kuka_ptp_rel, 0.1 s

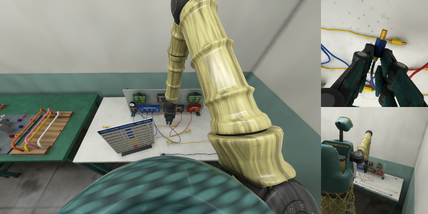R joints 124 1 1 123 49 4 -28, 582 -229 127, 6 -3 -100, -37 -93 1, 14. Torso joints 828. Base. Head -16 49. Camera 125 -22 873, 63 -18 -75, -28 -96 0

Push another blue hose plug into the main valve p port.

PTP_REL {A1 -0.59, A2 -0.45, A3 -0.40, A4 -1.29, A5 -2.27, A6 -0.93, A7 0.26}
GRIP(0.1)
